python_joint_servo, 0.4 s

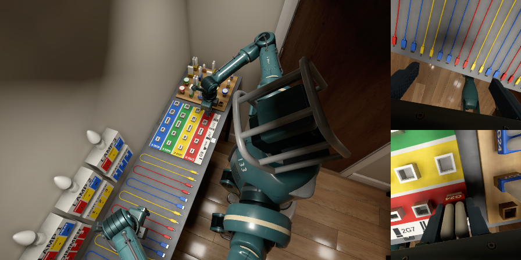R joints 93 81 -113 130 78 -75 56, 316 -323 52, 0 0 -100, -11 -99 0, 31. L joints -27 125 29 114 118 -76 37, 394 314 234, 0 0 -100, 0 -100 0, 110. Torso joints 422. Base. Camera 169 322 1045, 16 -46 -87, -96 -27 -4
right.servo_j([1.631, 1.413, -1.971, 2.264, 1.355, -1.307, 0.986])
right.gripper.move(0.031)
left.servo_j([-0.463, 2.189, 0.501, 1.986, 2.063, -1.321, 0.646])
left.gripper.move(0.110)
torso.move(0.422)
base.move(0.000, 0.000, 0.000)

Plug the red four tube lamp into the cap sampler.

right.servo_j([1.635, 1.414, -1.967, 2.265, 1.360, -1.312, 0.983])
right.gripper.move(0.046)
left.servo_j([-0.466, 2.190, 0.501, 1.986, 2.061, -1.318, 0.647])
torso.move(0.423)
